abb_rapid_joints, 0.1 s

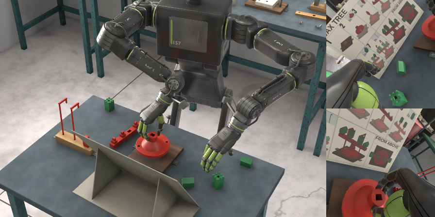R joints 102 3 -116 94 72 -89 136, 484 -13 101, 1 0 -100, 73 -68 1, 30, tips 15 23 124, 23 69 125, 5 67 125, -10 43 56, -22 42 51. L joints 91 56 -98 87 98 -47 -12, 565 261 132, -1 1 -100, -76 65 1, 96, tips 15 12 123, 21 -106 124, 4 -106 125, -13 -107 122, -28 -104 102. Torso joints 469. Base. Camera 1808 512 1327, -74 -27 -61, -34 94 -1
T_ROB_R: MoveAbsJ [101.6,3.2,-116.3,94.3,72.0,-89.2,136.1], vmax, fine, tool0;
T_ROB_R: g_MoveTo 29.8;
T_ROB_R: Set_thumb [15.0,23.3,124.0];
T_ROB_R: Set_index [23.5,69.2,125.4];
T_ROB_R: Set_middle [5.3,67.0,124.8];
T_ROB_R: Set_ring [-10.4,42.9,55.8];
T_ROB_R: Set_little [-21.9,41.9,50.9];
T_ROB_L: MoveAbsJ [90.7,55.8,-97.7,87.2,97.8,-47.2,-12.0], vmax, fine, tool0;
T_ROB_L: g_MoveTo 96.0;
T_ROB_L: Set_thumb [15.0,12.0,123.1];
T_ROB_L: Set_index [21.1,-105.7,124.2];
T_ROB_L: Set_middle [4.0,-106.2,125.3];
T_ROB_L: Set_ring [-12.5,-106.9,121.5];
T_ROB_L: Set_little [-28.1,-104.4,102.2];
Set_torso [469.1];
Set_base [0.0,0.0,0.0];

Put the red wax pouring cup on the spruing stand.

T_ROB_R: MoveAbsJ [101.5,2.8,-116.2,94.1,72.1,-89.4,136.2], vmax, fine, tool0;
T_ROB_R: g_MoveTo 14.8;
T_ROB_R: Set_thumb [18.1,50.0,115.2];
T_ROB_R: Set_index [21.5,53.5,120.5];
T_ROB_R: Set_middle [5.3,55.1,120.0];
T_ROB_R: Set_ring [-10.6,43.3,55.6];
T_ROB_R: Set_little [-21.5,41.9,50.9];
T_ROB_L: MoveAbsJ [90.7,55.7,-97.7,87.2,97.7,-47.2,-12.0], vmax, fine, tool0;
Set_base [0.0,-0.1,0.0];
